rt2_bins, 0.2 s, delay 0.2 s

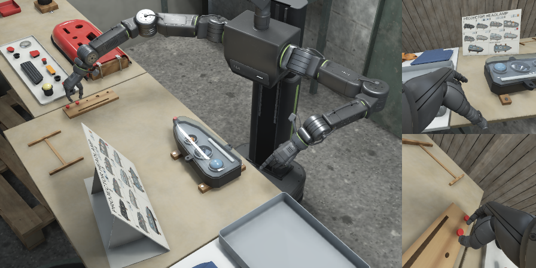R 618 -558 46, 0 0 -100, 96 -26 0, 16, tips 13 19 105, 13 60 105, 5 36 62, -8 34 55, -18 33 50. L 483 341 119, 0 -55 -84, -100 1 0, 60, tips 13 11 103, 13 -87 104, 5 -37 62, -8 -33 56, -18 -32 50. Base. Camera 1528 933 1311, -56 -49 -67, -64 77 -3

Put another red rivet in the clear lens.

0 128 128 122 129 128 128 203 128 128 128 128 128 128 128 128 128 128 128 128 128 128 128 128 128 128 128 128 128 65 128 128 128 128 128 128 128 128 128 128 128 128 128 128 128 128 128 128
